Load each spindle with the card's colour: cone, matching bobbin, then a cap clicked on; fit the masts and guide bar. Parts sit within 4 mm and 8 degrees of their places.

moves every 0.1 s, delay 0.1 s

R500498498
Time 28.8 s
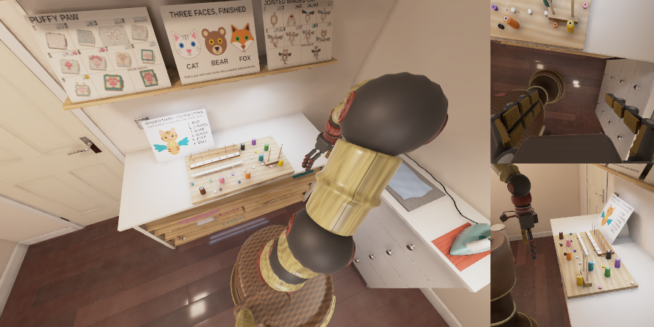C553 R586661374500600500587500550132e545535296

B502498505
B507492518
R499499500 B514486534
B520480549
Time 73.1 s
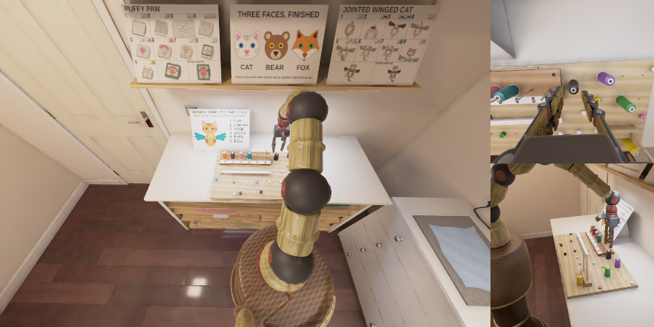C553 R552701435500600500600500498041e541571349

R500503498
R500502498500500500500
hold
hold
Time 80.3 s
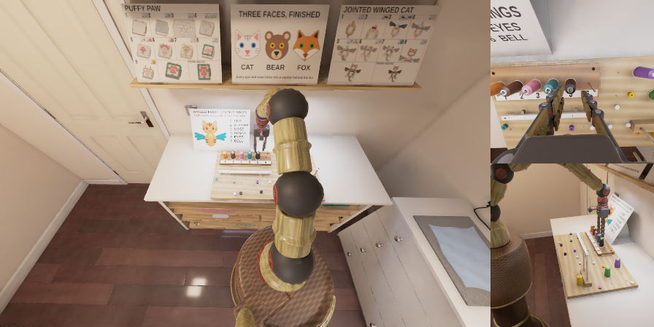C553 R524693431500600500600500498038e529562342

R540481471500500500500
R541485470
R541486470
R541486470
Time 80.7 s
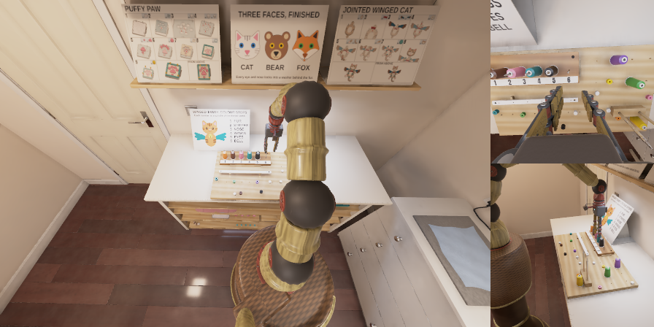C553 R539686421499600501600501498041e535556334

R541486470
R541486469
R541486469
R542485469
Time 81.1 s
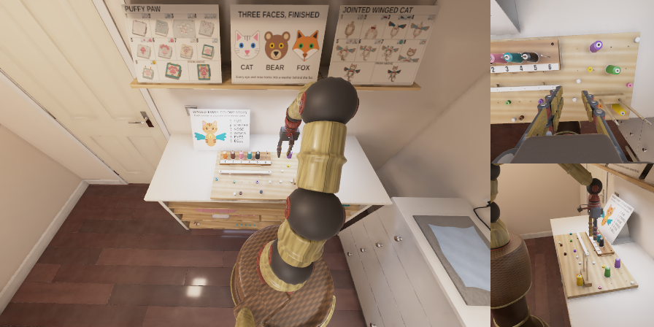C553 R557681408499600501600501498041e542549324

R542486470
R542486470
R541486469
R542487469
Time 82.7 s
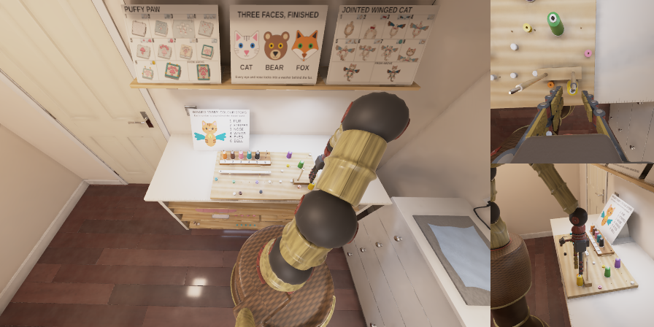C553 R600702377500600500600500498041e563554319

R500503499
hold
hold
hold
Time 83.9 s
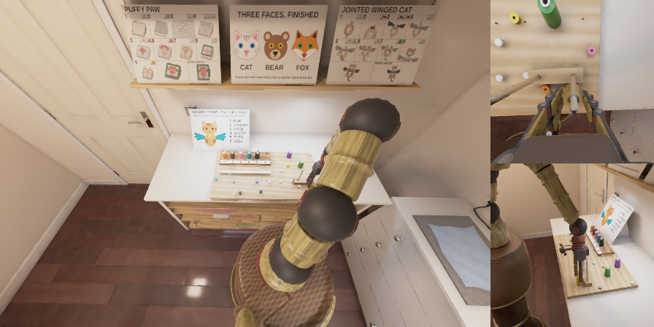C553 R600714376500600500600500498041e567560323

hold
R500499498500500500460
hold
hold
hold
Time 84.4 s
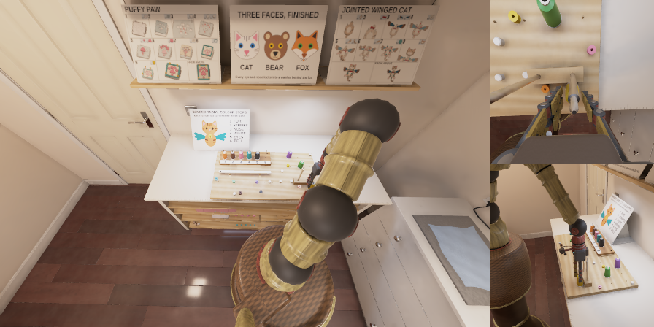C553 R601714376500600500600500498041e567560324

hold
R499498499
hold
hold
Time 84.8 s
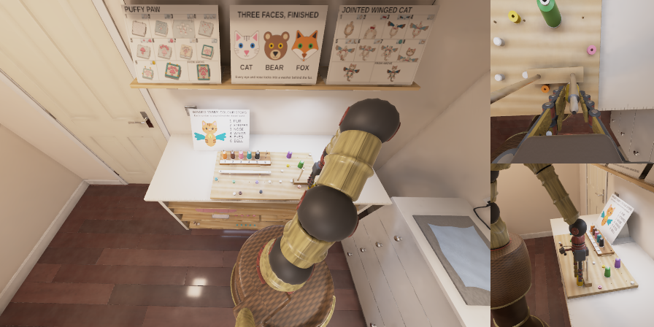C553 R601714376500600500600500498029e567560324

hold
hold
R500496498
R500489499
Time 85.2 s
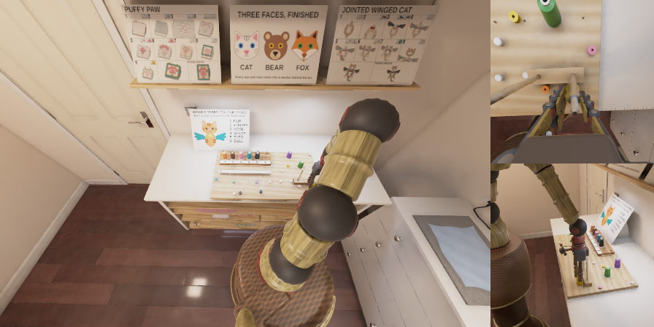C553 R600714376500600500600500498029e567560324

R500480499
R499467499
R500456499
R500448499
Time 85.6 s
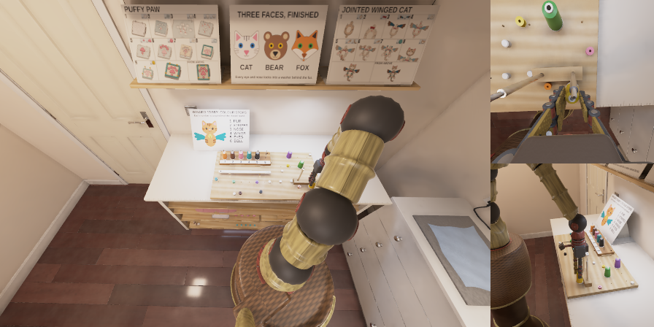C553 R600706376500600500600500498028e564556320

R500446499
R499445501
R496446503
R488450510
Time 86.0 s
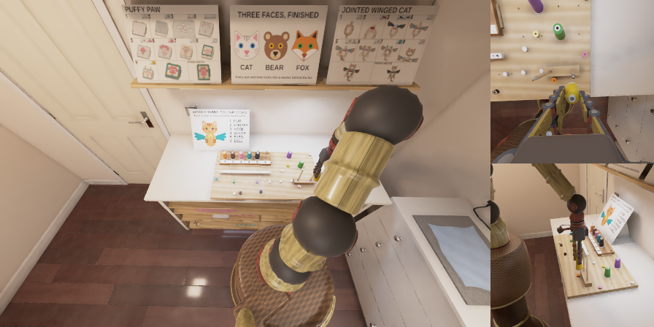C553 R600684376501600500600499498028e558546310

R479458518
R469474526
R462490531
R459500534
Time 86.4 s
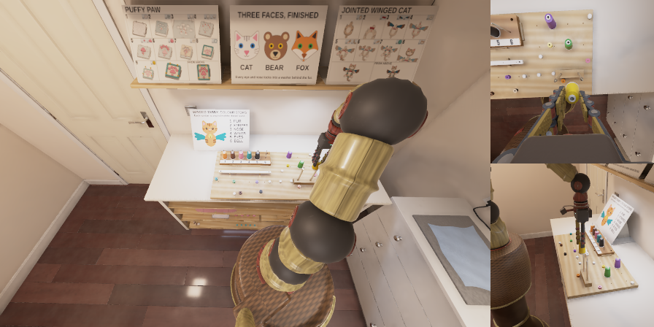C553 R592667384501600500600499497028e551541307

R459504534
R459506533
R459506532
R459506532
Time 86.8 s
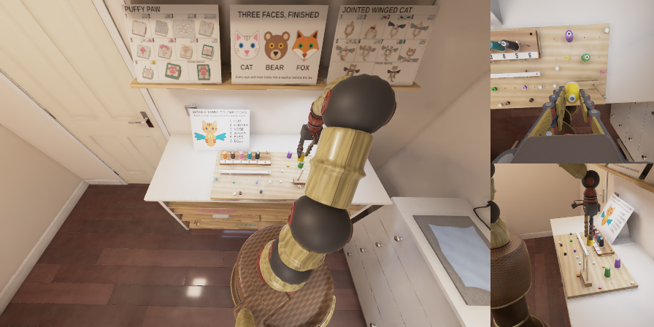C553 R572669401501600499600499498028e545545317

R459506533
R459507533
R459507534
R459506533
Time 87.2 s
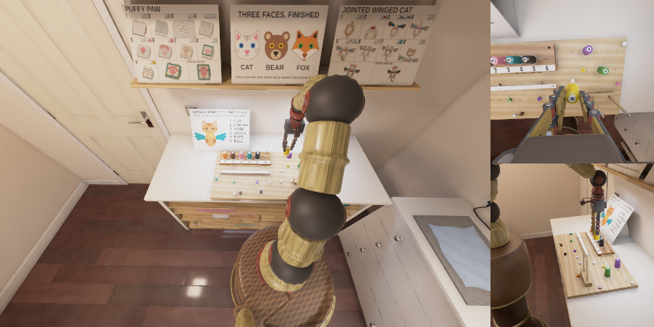C553 R557672414501600499600499498028e541549325

R460506532
R463509529
R469513525
R479517517
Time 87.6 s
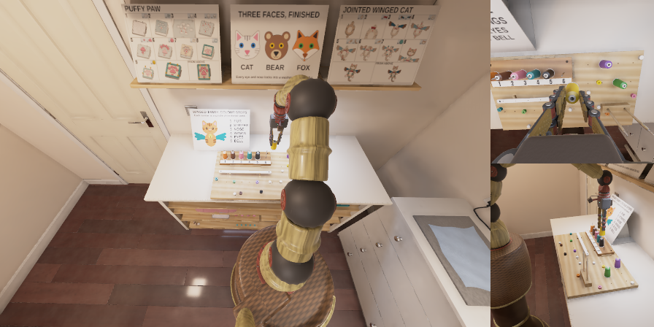C553 R541676428501600499600499498028e535556336

R489518508
R496514501
R498507499
R499504499
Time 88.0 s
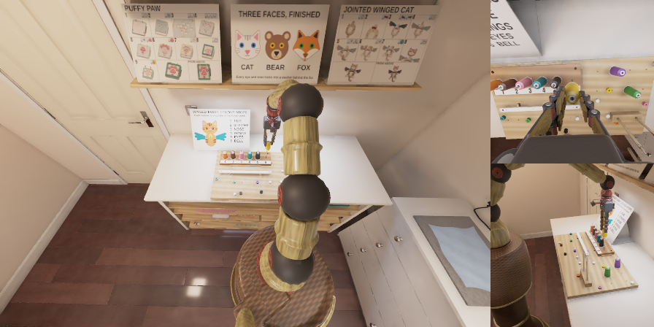C553 R535683433500600499600500498028e533561341

R499502499
hold
R500499499
Re499500505
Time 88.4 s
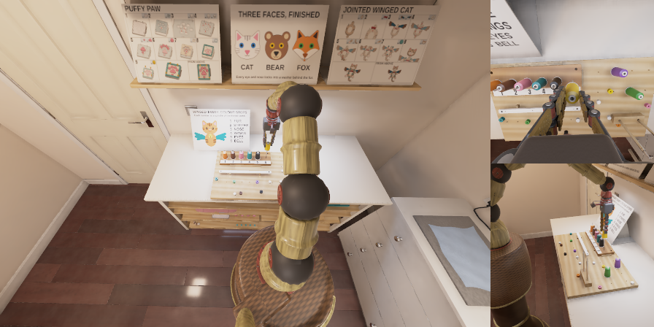C553 R534685433500600500600500498028e533562343

R500498498
hold
R500499498
R500503498
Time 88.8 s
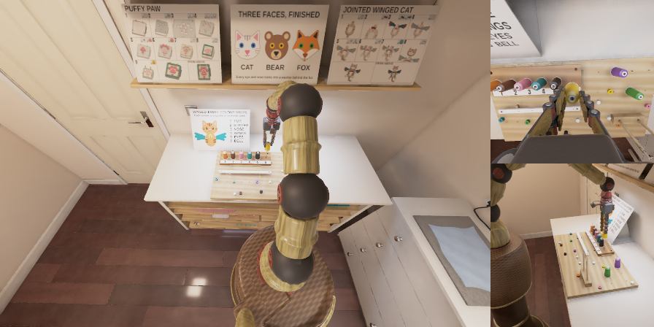C553 R535685433500600500600500498028e533562343

R500508497
R500514497
R500519498
R500527498
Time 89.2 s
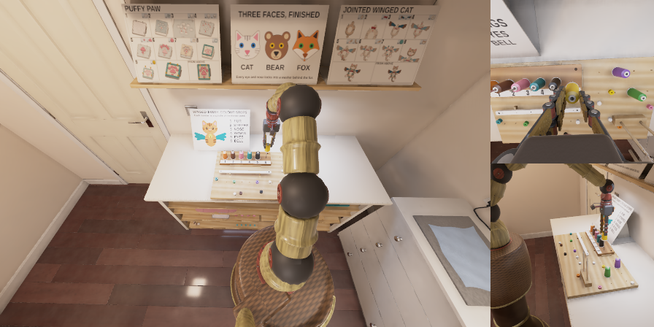C553 R535689433500600500600500498028e533563344

R500532499
R500531498
R500525498
R500516498
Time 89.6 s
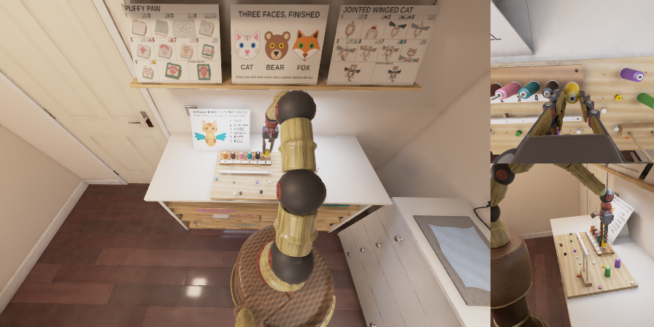C553 R535703433500600499600500498028e533570349

R499509498
R499503499
hold
hold
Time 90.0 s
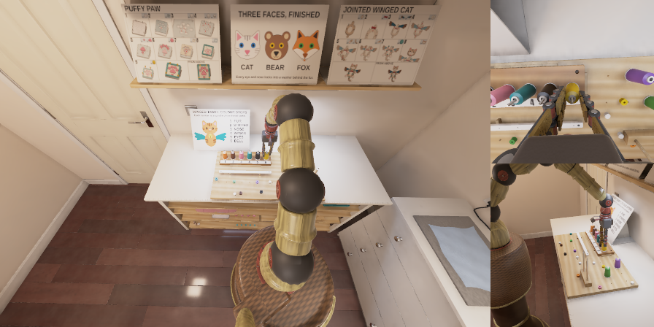C553 R535709433500600500600500498028e533573351

R500498498
R500498498500500500510
hold
hold
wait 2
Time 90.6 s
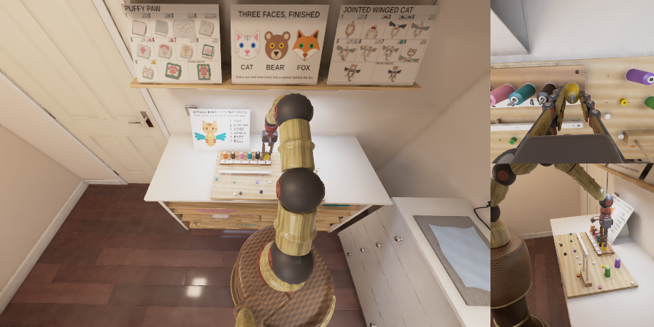C553 R535709433500600500600500498036e533573351

hold
R500497499
R500489499
R500479498501500500492
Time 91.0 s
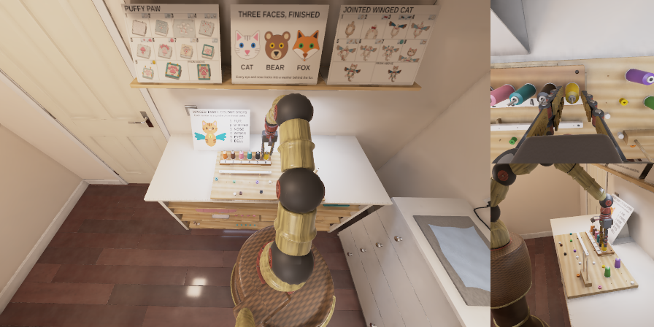C553 R535708433500600500600500498039e533573351

R502465495
R507457490
R517460479501499500500
R528470467502499500500
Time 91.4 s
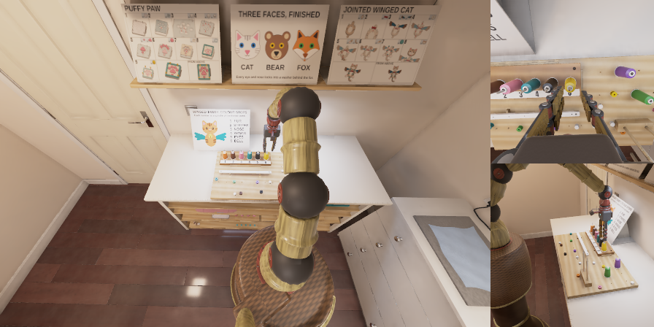C553 R537694430500600502600500498035e534565344

R533477461503498500500
R535480459503498500500
R535482458503498500500
R534482459503498500500
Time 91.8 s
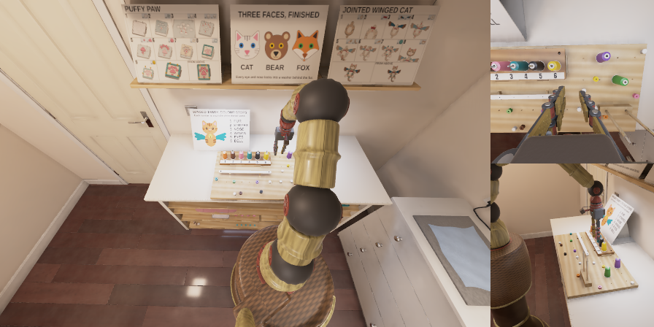C553 R551684414499600507600501501031e539552329

R534482460502498500500
R534482460502499499500
R535482459503499499500
R535484458503498500500
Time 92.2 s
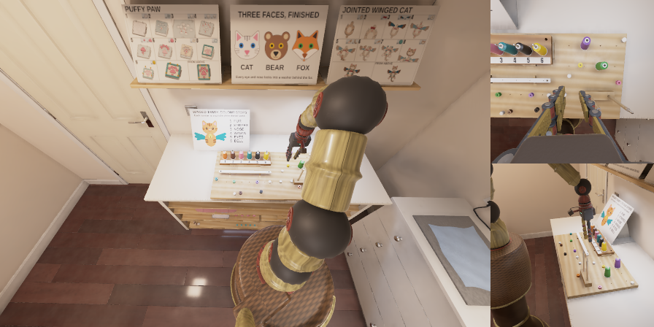C553 R566677397499599512600500503031e543543313

R535490458503498500500
R533501460502498499500e508493480
R526521469501499499500e512502498
R517540479501499499500e517511514
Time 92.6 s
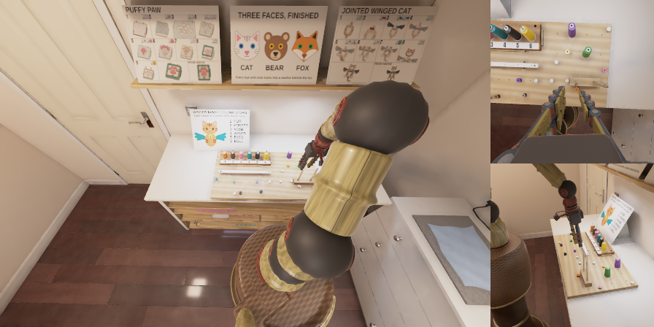C553 R581676381499598517600500506031e546539300

R508552489
R503553496
R500551498
R499547497
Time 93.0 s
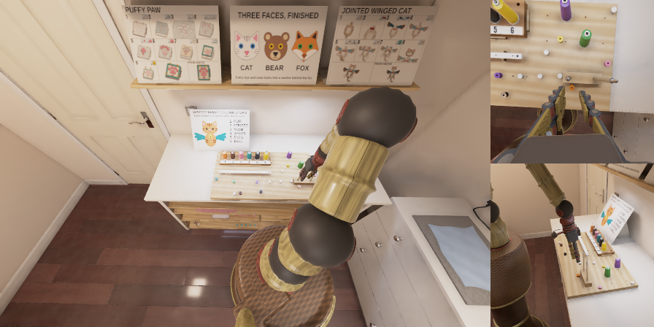C553 R584698377499598517600500507031e553546308

R499538498
R499528498
R499518499
R499510499
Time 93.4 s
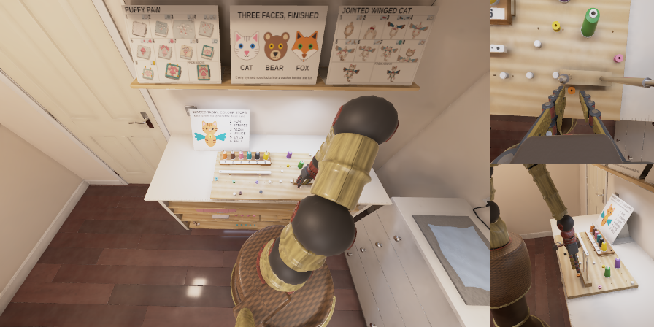C553 R584714376499599517600500507031e558555318

R499505499
R500503498
hold
R500499499
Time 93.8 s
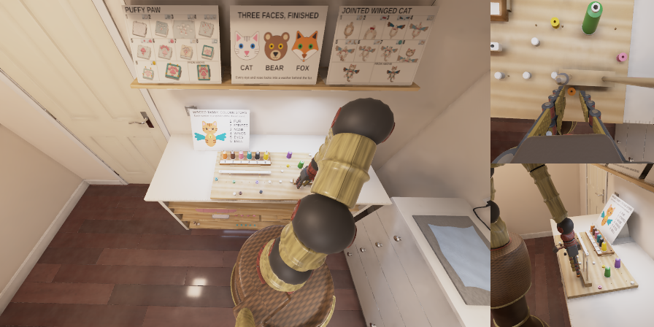C553 R584717376499598517600500507031e560557320

hold
hold
R499505500
R499511500
R499512500
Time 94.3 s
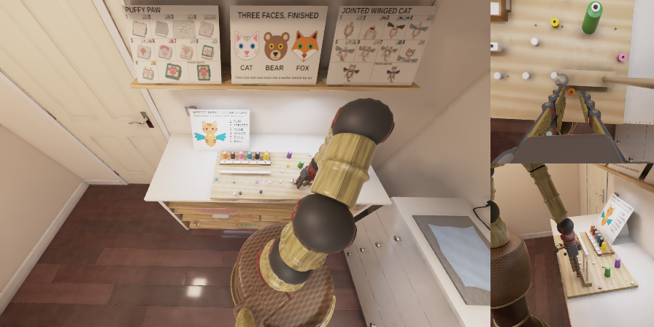C553 R584718377499598518600500507031e560558321

R500509500
hold
R499502500
hold
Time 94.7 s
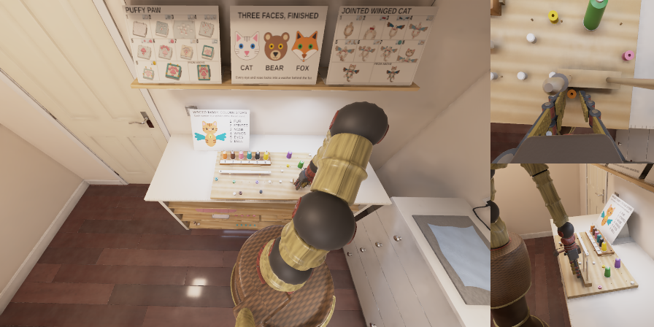C553 R584722377499598517600500507031e561562323

R500498499500501500469
hold
hold
hold
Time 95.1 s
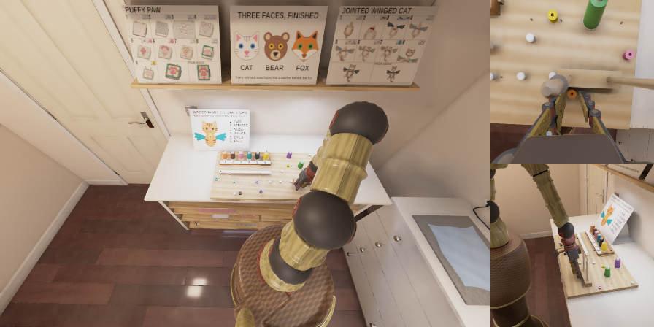C553 R583722377499599517600500506031e561561323

hold
hold
hold
hold
